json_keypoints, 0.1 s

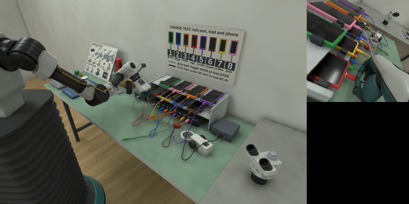R 404 -585 839, 15 -14 -98, -68 -74 0, 0, tips 17 37 106, 19 52 108, 7 44 66, -10 40 59, -21 40 53. Base. Camera -634 -709 1442, 85 8 -52, 7 -100 -4
{"arm": {"points": [386.2, -568.2, 956.2, 410.6, -577.3, 838.7, 397.1, -592.1, 838.7], "thumb": [16.5, 37.4, 106.2], "index": [19.1, 52.2, 108.4], "middle": [6.9, 43.6, 65.8], "ring": [-9.6, 39.9, 58.5], "little": [-21.4, 40.2, 53.1]}, "base": [0.0, 0.0, 0.000]}

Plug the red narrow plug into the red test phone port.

{"arm": {"points": [391.3, -573.3, 957.6, 416.1, -582.6, 840.2, 402.6, -597.3, 840.2], "thumb": [19.5, 56.2, 94.1], "index": [22.2, 36.0, 96.0], "middle": [6.9, 43.6, 63.8], "ring": [-9.6, 40.9, 57.2], "little": [-21.2, 40.9, 51.8]}, "base": [0.2, -0.2, 0.000]}
